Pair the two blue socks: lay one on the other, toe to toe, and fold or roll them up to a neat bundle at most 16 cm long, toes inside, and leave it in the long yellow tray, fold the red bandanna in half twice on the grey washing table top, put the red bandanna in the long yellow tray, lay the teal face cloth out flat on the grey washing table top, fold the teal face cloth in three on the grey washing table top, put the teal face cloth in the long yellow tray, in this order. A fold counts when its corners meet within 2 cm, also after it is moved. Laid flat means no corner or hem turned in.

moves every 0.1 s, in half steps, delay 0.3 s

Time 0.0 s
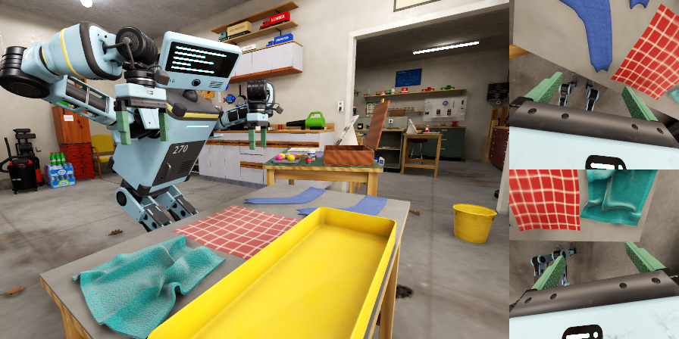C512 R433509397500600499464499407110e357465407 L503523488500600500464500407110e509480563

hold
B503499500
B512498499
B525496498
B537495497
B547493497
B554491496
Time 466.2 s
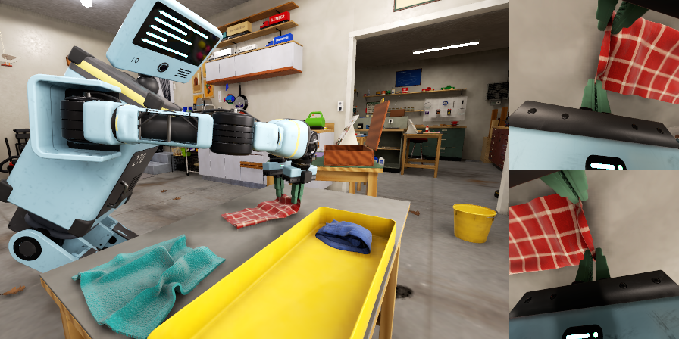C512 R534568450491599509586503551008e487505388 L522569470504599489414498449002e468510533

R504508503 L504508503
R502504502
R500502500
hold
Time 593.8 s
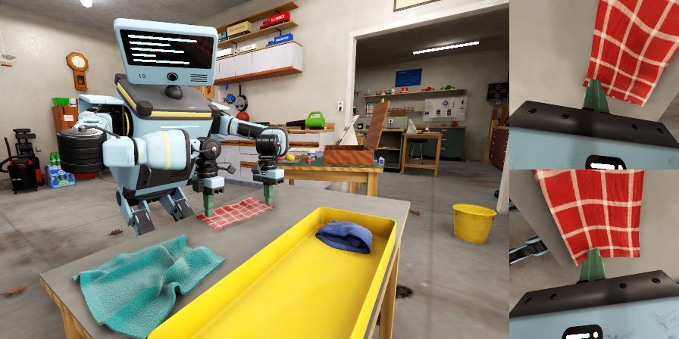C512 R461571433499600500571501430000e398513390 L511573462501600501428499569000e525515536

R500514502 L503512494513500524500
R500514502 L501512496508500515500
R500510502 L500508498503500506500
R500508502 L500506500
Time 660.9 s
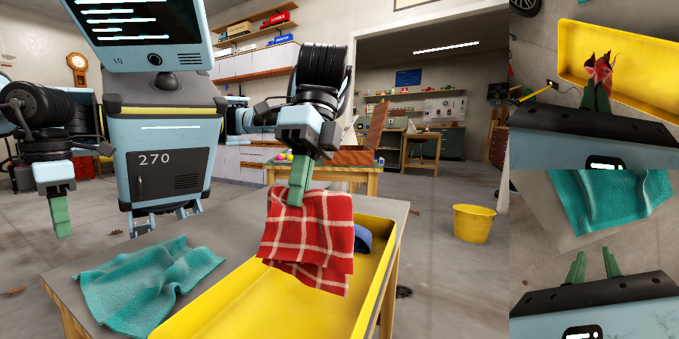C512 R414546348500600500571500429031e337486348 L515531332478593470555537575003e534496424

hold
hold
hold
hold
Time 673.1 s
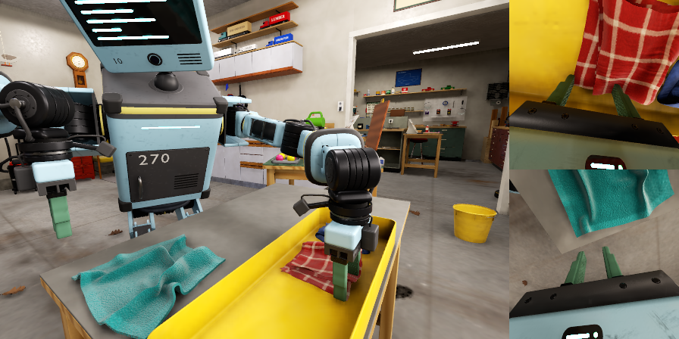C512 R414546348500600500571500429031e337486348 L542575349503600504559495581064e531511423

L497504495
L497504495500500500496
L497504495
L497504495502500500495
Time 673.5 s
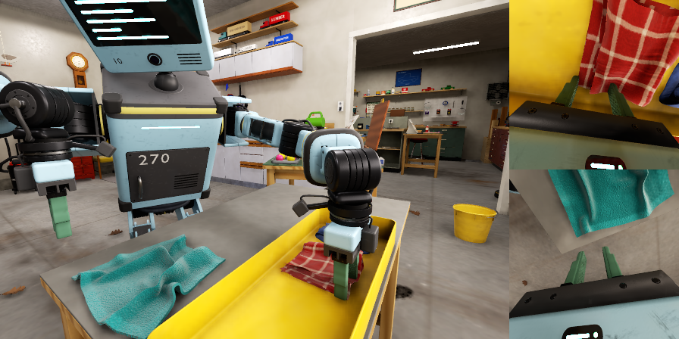C512 R414546348500600500571500429031e337486348 L541575348503600504559495581054e530511422

L497504495
L497504495500500500495
L497504495
hold
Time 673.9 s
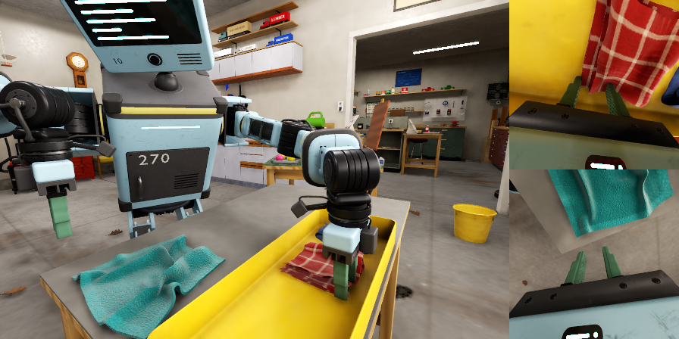C512 R414546348500600500571500429031e337486348 L541575347503600504559495581045e528511421

L498506498
hold
hold
hold
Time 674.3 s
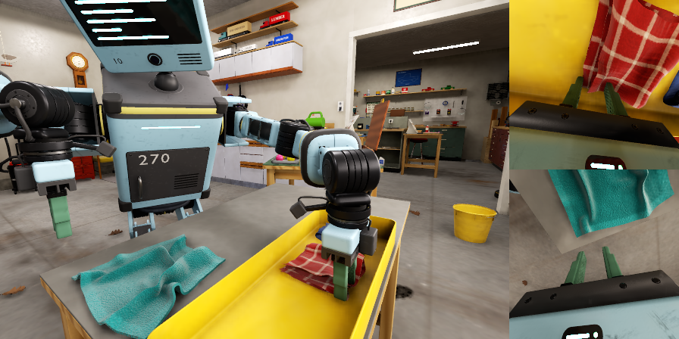C512 R414546348500600500571500429031e337486348 L540575347503600504559495581040e527511420

L498502500
L498498500
L500492500
L500484500
L500474500
L500464502500500500518
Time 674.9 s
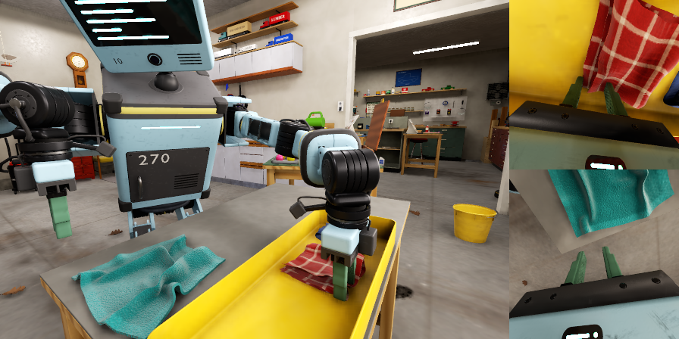C512 R414546348500600500571500429031e337486348 L540575346503600504559495581040e527511420

L501456506
L503452510502500498540
L504456515502500498530
L503460519500500500529
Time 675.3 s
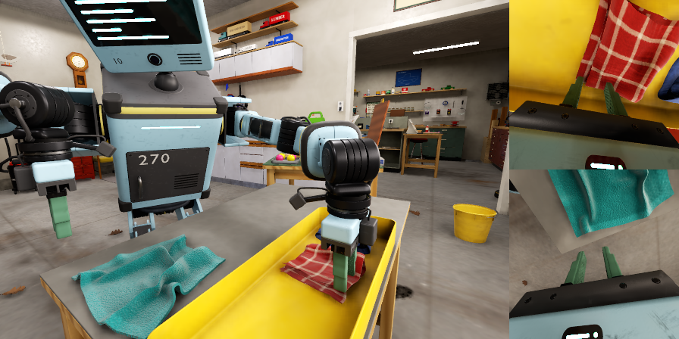C512 R414546347500600500571500429031e337486348 L540570347503600504559495581045e529509420

L504470517500500500500
L503482510
L501492504
L500496502
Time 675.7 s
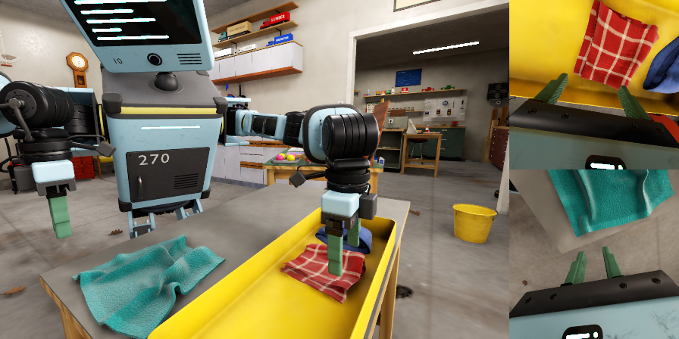C512 R414546347500600500571500429031e337486348 L540560350504600505559494581100e534505424

hold
hold
hold
L502508500502500500500
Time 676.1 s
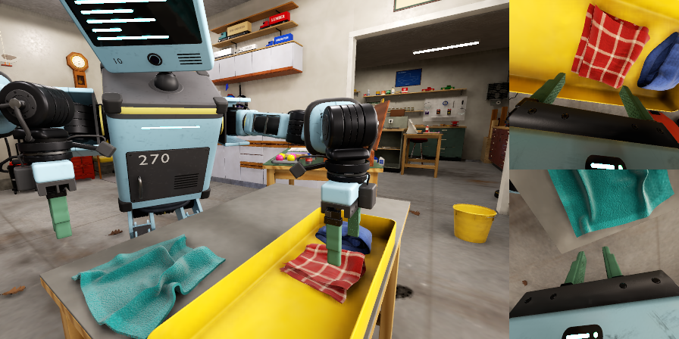C512 R414546347500600500571500429031e337486348 L541557351504600505559493581101e535504425

L502518502502500498500
L501530506505500497500
L501540508507500495503
L499542508
L499538506505500497500
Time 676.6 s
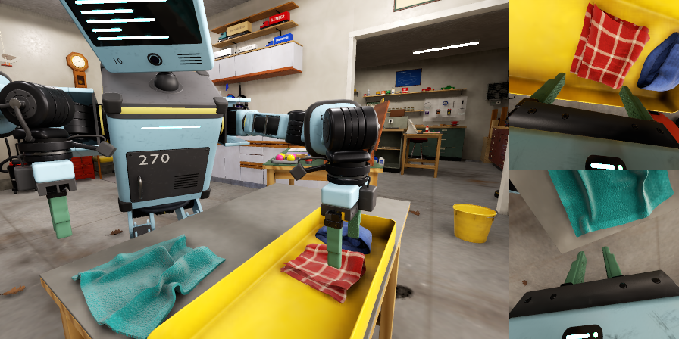C512 R414546348500600500571500429031e337486348 L541559351505600506559492581101e535505425

L501532504
L500526500e496502499
L500522500e498502500
L500516500
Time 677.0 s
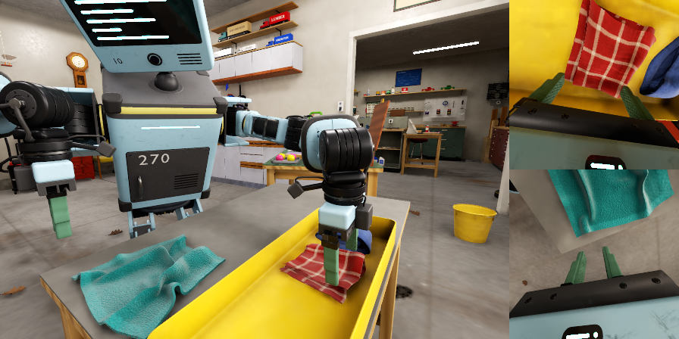C512 R414546348500600500571500429031e337486348 L541567353507599510558487580104e533509424

L500512500
L500508498
hold
L500502500
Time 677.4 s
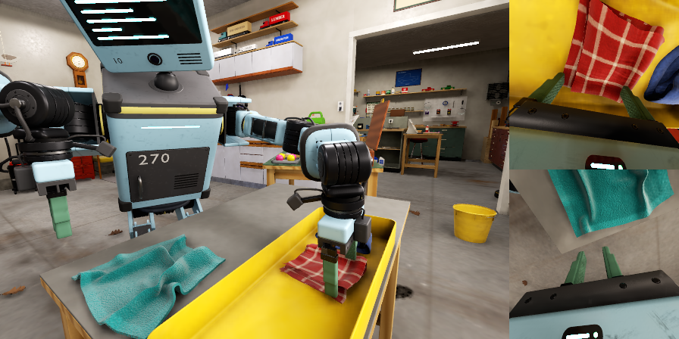C512 R414546348500600500571500429031e337486348 L541572353508599511558487580104e532510424

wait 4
L502502500
hold
L500504502
hold
hold
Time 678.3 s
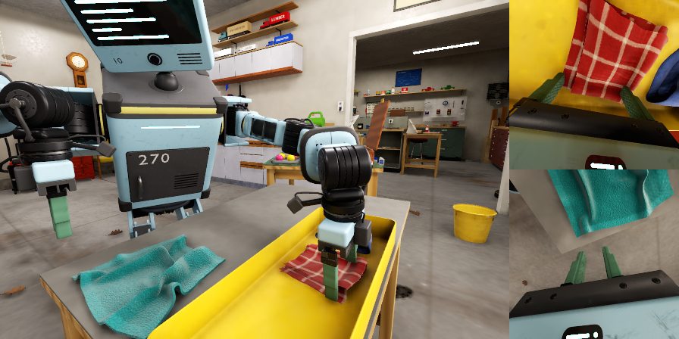C512 R414546348500600500571500429031e337486348 L541574353508599510558487580104e532510424

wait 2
L500504500500500500494
L498504498
L496504497502500500490
L497504495
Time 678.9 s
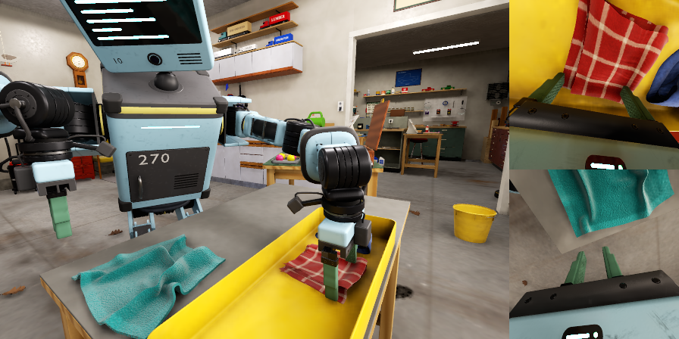C512 R414546348500600500571500429031e337486348 L541574353507599510558488580103e532511424

L497504495502500498496
L497504495
L498504498500500500500
hold
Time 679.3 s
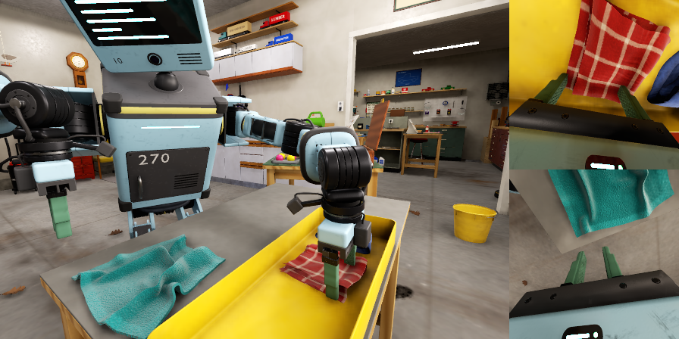C512 R414546348500600500571500429031e337486348 L541574352507599510558488580093e532511423

hold
hold
L498498500
L498492500502500498497
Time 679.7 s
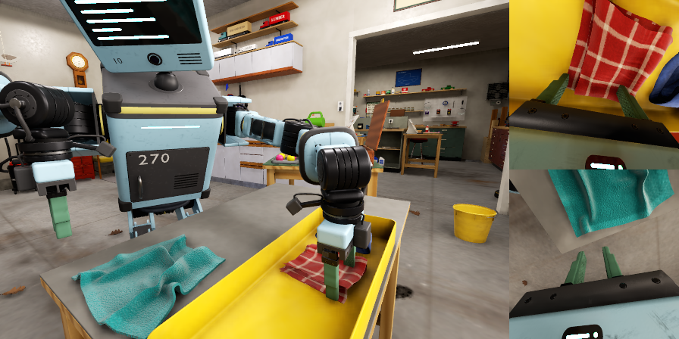C512 R414546348500600500571500429031e337486348 L540574352507599510558488580089e531511423

L498482498
L498476498500500500490
L497478494
L495484489498500502486
L492490485
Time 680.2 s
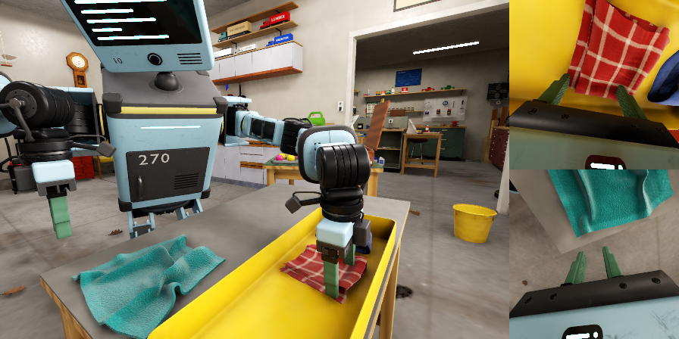C512 R414546347500600500571500429031e337486348 L540572352508599511558487580086e531510422

L492494483498500502484
L491498481498500502500
L491498481498500502485
L491498481498500502500
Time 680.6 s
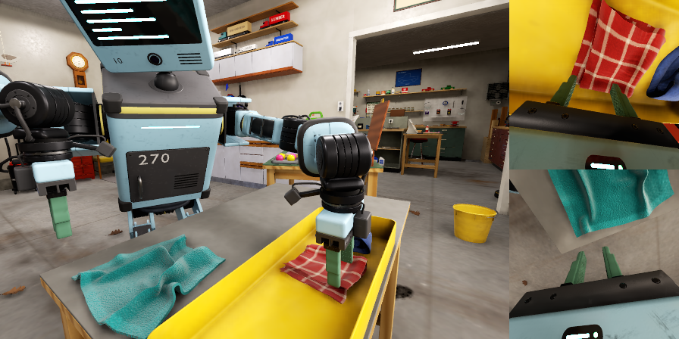C512 R414546348500600500571500429031e337486348 L539568349507599509559488580063e529508421

L492500483498500502492
L494504485
L495510489498500502500
L497516494
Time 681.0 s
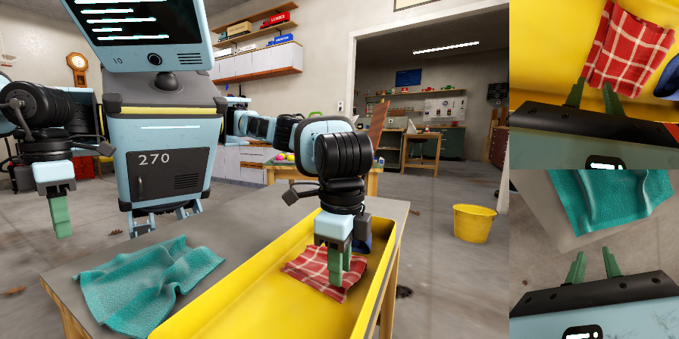C512 R414546347500600500571500429031e337486348 L537568345505600508559491581034e524507417

L500522498
L500522500
L500520500
L500516500
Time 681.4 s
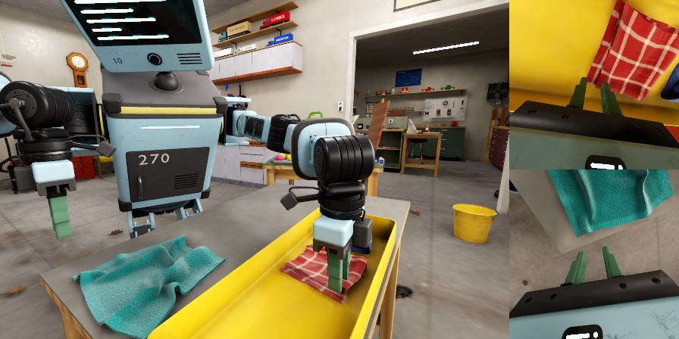C512 R414546348500600500571500429031e337486348 L536570343504600506559492581027e521508415

L500512500
L500510500
L500506500500500500497
hold
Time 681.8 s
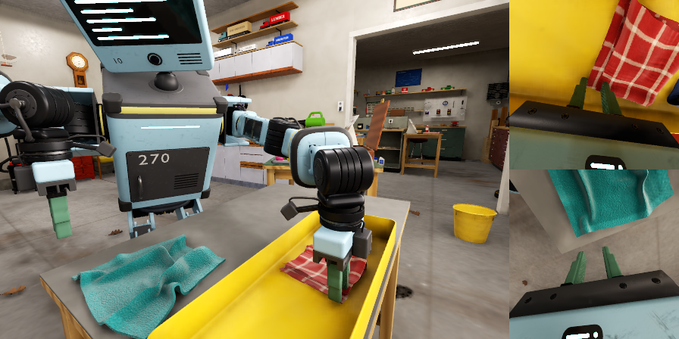C512 R414546348500600500571500429031e337486348 L536574343504600506559492580027e519510414

L500504500
hold
hold
hold
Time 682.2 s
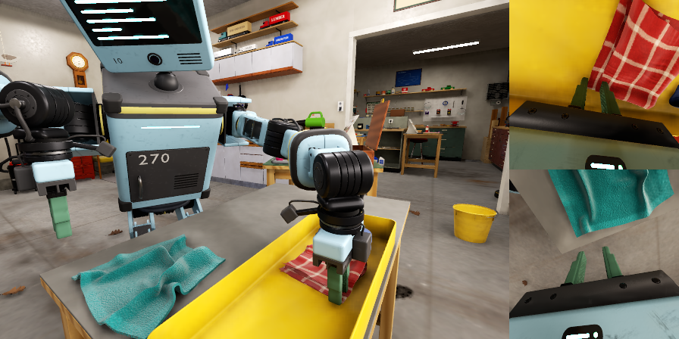C512 R414546348500600500571500429031e337486348 L536575343504600506559492580024e518510414

hold
L500502500500500500503
L500500500
L500498500498500502500
L502496500498500502496
L502496500
L500496500498500500497
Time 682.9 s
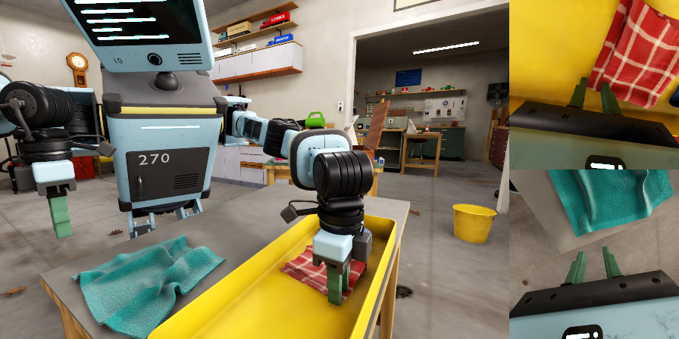C512 R414546347500600500571500429031e337486348 L536575343504600506559493580027e519510414

L502498502
L504500503500500502497
L502500502
L500500502500500500500
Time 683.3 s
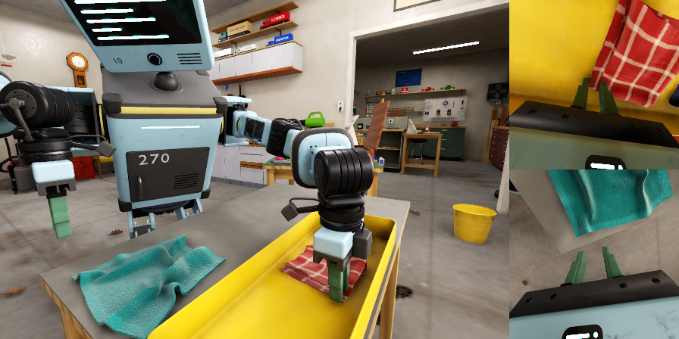C512 R414546347500600500571500429031e337486348 L536574343504600504559494581020e521510416

L502502502502500498500
L502504500503500496500
L500504500503500496500
L500504500504500499500
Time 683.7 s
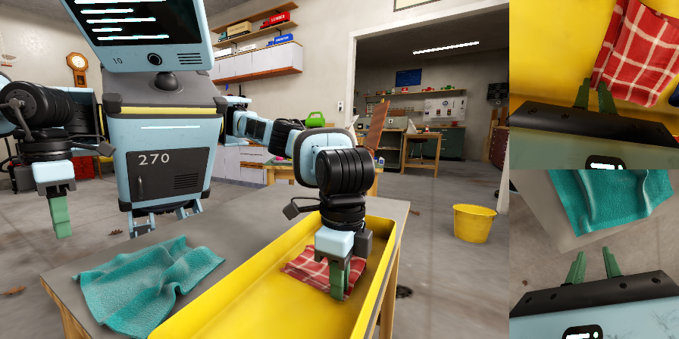C512 R414546347500600500571500429031e337486348 L537574343503600505559494581017e522511416

L500504500504500499500
L498504500
hold
hold
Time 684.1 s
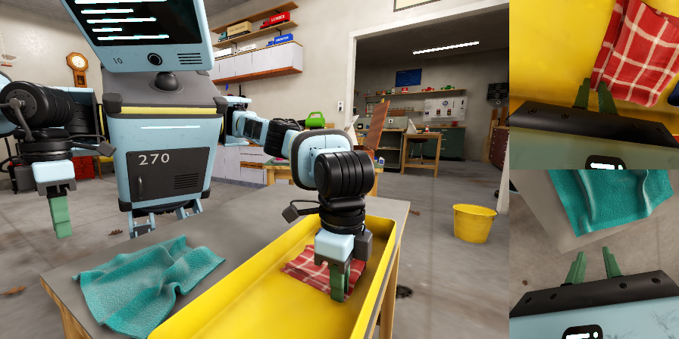C512 R414546348500600500571500429031e337486348 L537575343505600507559491580017e519510415

L500504500500500500497
L500504500500500498508
L498504498502500498504
L498504498502500498508
L498504498502500498497
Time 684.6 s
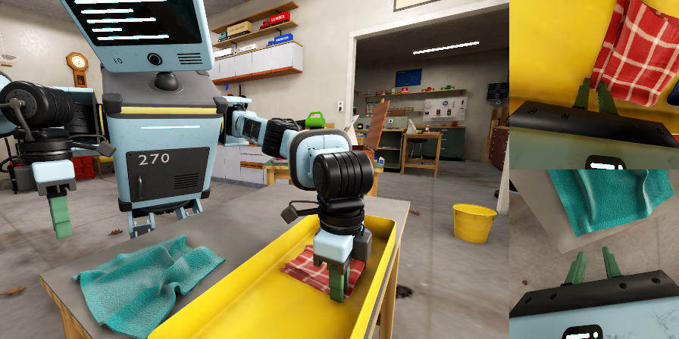C512 R414546348500600500571500429031e337486348 L537575343506600508559490580017e518510414

L499504496505500497500
L498504498
L496504499502500498503
L502504502
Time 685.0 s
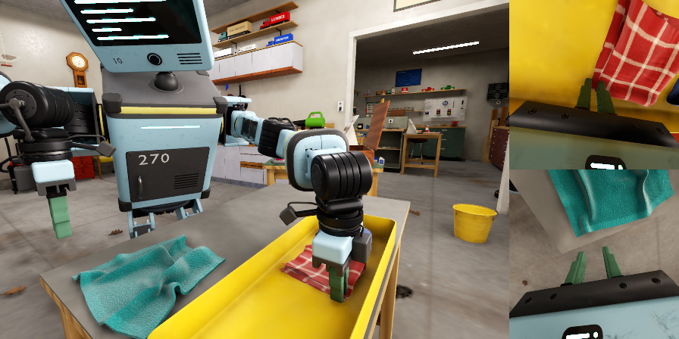C512 R414546348500600500571500429031e337486348 L536575343507599509559488580008e514510412

hold
hold
hold
hold
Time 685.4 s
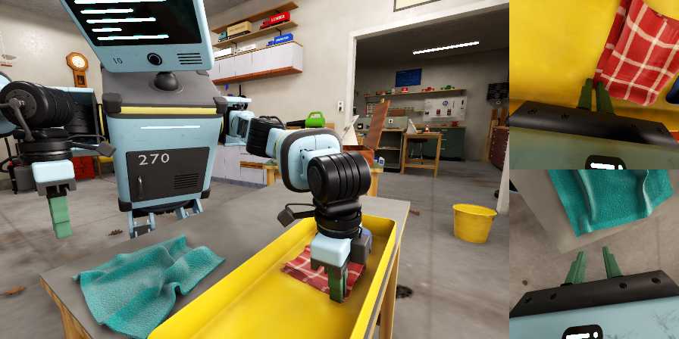C512 R414546348500600500571500429031e337486348 L536575343508599511558486580009e507509409

L500504500500500502497
L500502498498500502500e516502504
L500498498498500502506e536504515
L502494500495500503500e552506519
L502490500495500505500
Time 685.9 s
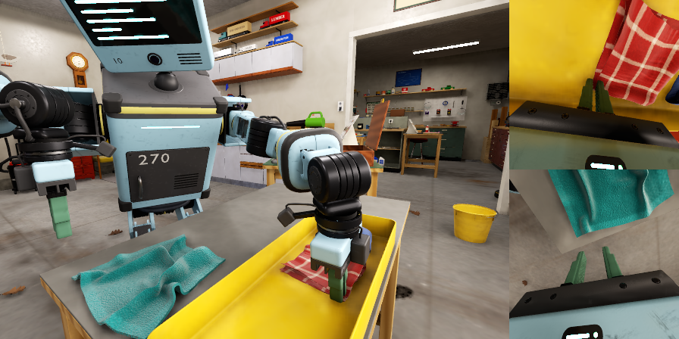C512 R414546348500600500571500429031e337486348 L536575343508599511559486580003e507509409

L500486502493500505503
L497482504493500505500
L497476506493500507517
L493468509491500507500
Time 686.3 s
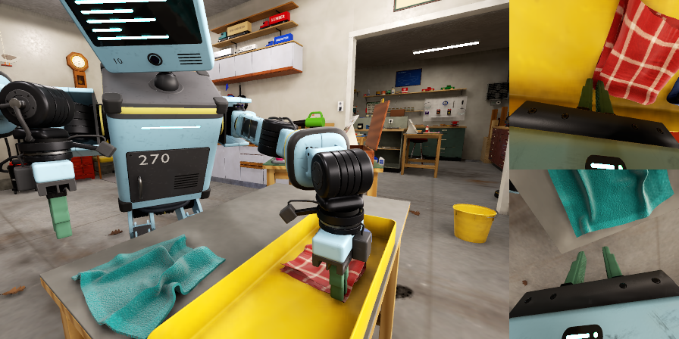C512 R414545347500600500571500429031e337486348 L536574343506599508559490580008e515509412

L490460517493500505539
L487454520495500503500
L485454520498500502539
L487466518
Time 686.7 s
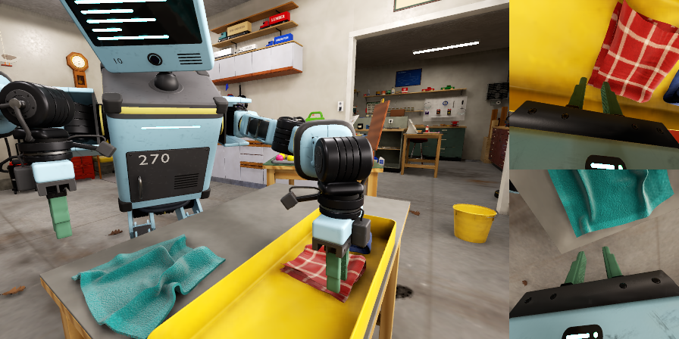C512 R414546347500600500571500429031e337486348 L535569344502600502559497581028e527509419

L492480511
L495490505
L498496502500500502500
hold
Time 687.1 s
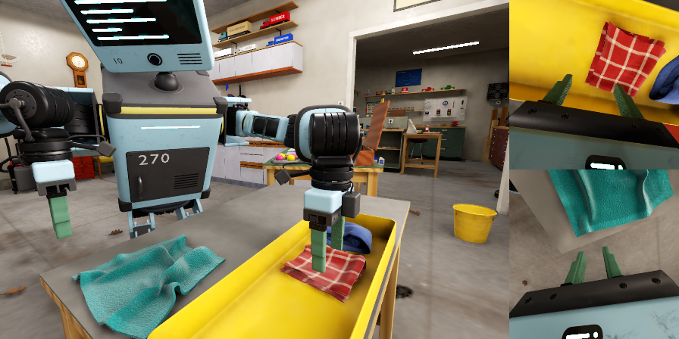C512 R414546348500600500571500429031e337486348 L532560348501600500559500581081e534507425

hold
L500500500
hold
L498500500500500500497
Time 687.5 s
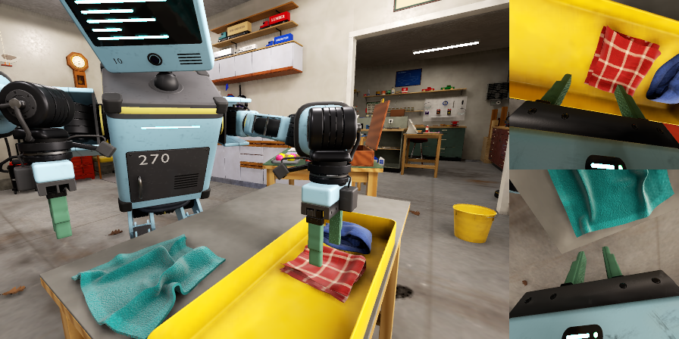C512 R414546348500600500571500429031e337486348 L532558349500600500559500581080e535507425

L493502505
L486504510500500500492
L475506517
L464508523500500500491e514506512
L460508529e518502517
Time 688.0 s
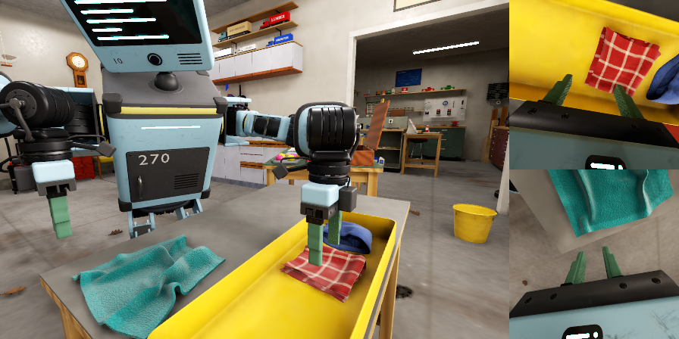C512 R414546347500600500571500429031e337486348 L531558349500600500559500581077e535507426

L456508528500500500493e514508516
L458510526
L460510525502500500497
L473506520
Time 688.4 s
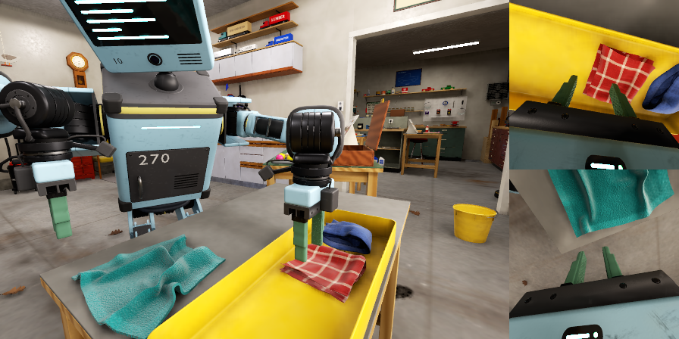C512 R414546348500600500571500429031e337486348 L524560354500600500559500581060e539508429

L482504512
L491502507
L495502503
hold
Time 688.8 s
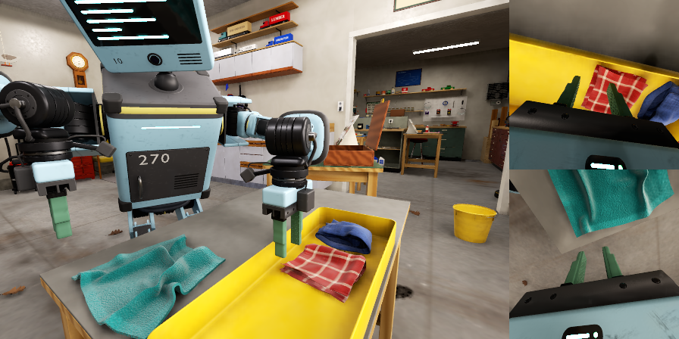C512 R414546347500600500571500429031e337486348 L516562359500600500559500581050e540511431

hold
hold
L502504502500500500496
L505512509500500500487
L508522515
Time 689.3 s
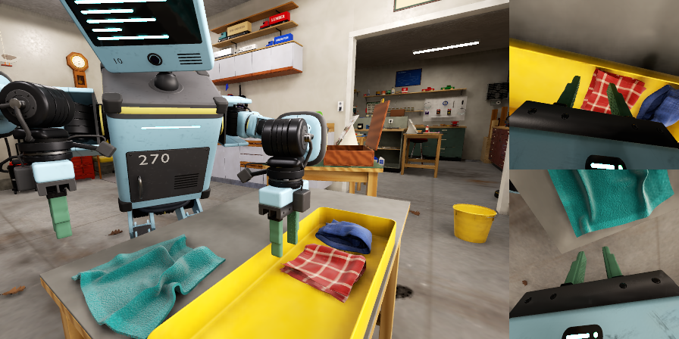C512 R414546348500600500571500429031e337486348 L515562360500600500559500581050e540511432

L511528520502500498494
L511528520
L510528518
L505526511
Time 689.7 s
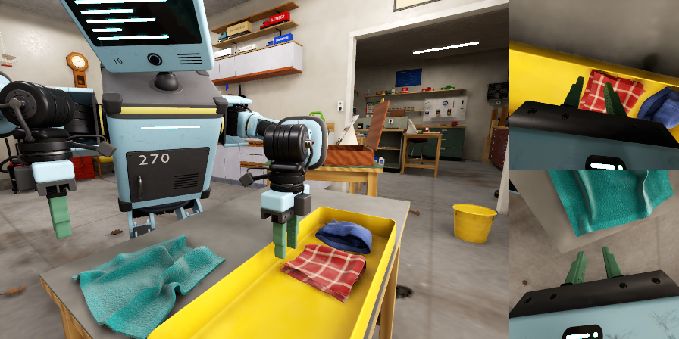C512 R414546348500600500571500429031e337486348 L516565362500600501559499581032e542513433

L501524504
L498520498
L497516495
L497512495
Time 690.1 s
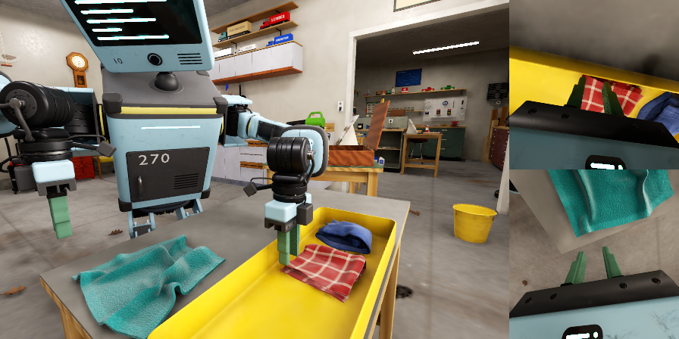C512 R414546348500600500571500429031e337486348 L517571365501600501559499581031e543516436

L498512498
L500508498500500500497
L500506498
hold
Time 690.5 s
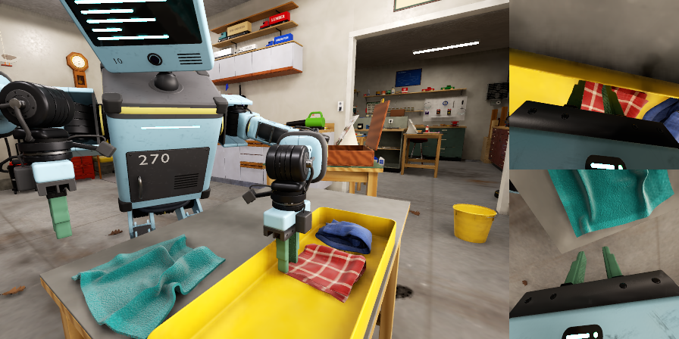C512 R414546347500600500571500429031e337486348 L517575364501600501559498581031e542517436

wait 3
L498506500500500500497
L498504498500500500496
L496504497502500500497
L496504497
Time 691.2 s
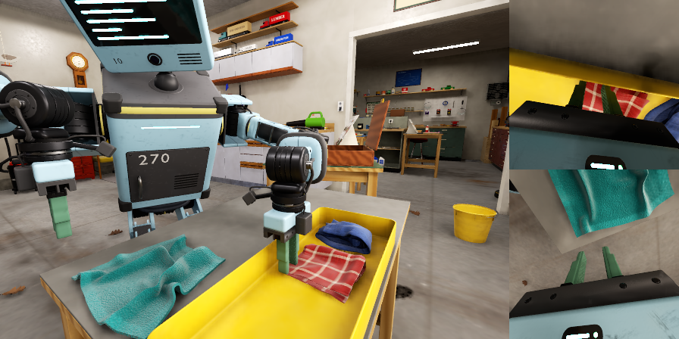C512 R414546348500600500571500429031e337486348 L517575364501600501559498581028e542518436

L496504497500500500496
L496504497
hold
hold
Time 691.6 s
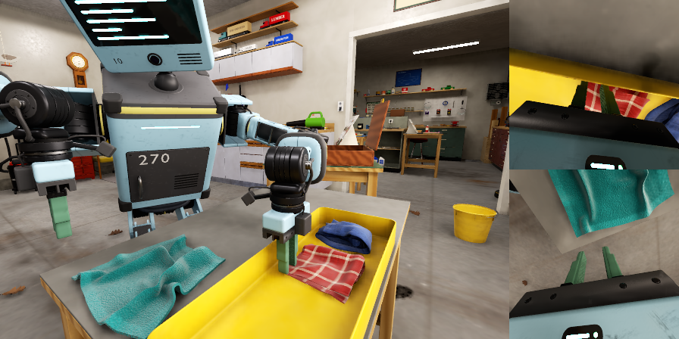C512 R414546348500600500571500429031e337486348 L516575363501600502559498581023e541518435

hold
hold
L498504500502500500497
L498504498
L498504498502500500497
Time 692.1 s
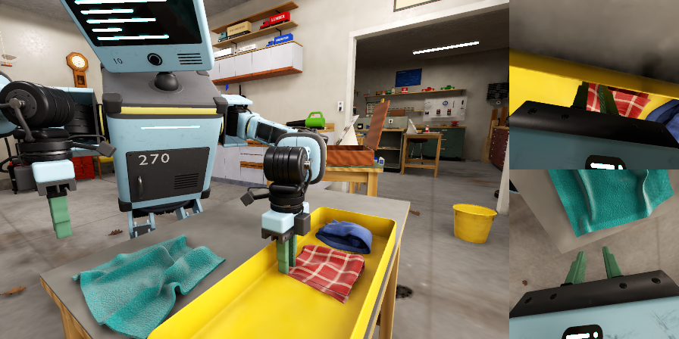C512 R414546348500600500571500429031e337486348 L516575363501600501559498581019e541518435

hold
L498504500502500500497
L498504498
L498504498
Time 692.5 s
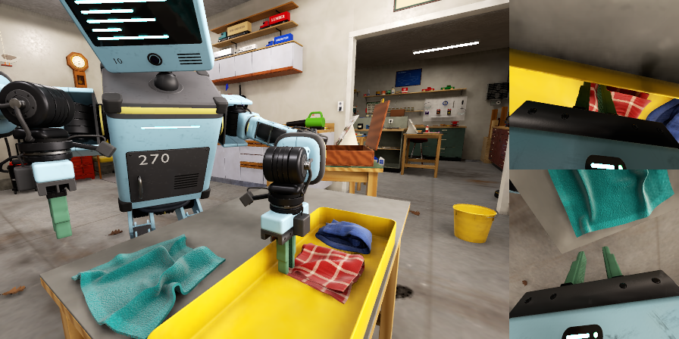C512 R414546348500600500571500429031e337486348 L516575363501600502559497581014e540518434

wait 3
L498500500
L498498500
L498490500
L500482500500500500506
L500472498
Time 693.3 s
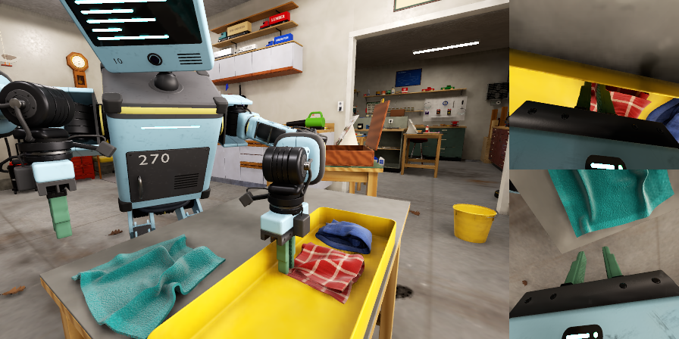C512 R414546348500600500571500429031e337486348 L516575362502600503559497581012e540518433

L498466498498500502526
L495460493
L495460489498500502519
L495468489498500502500
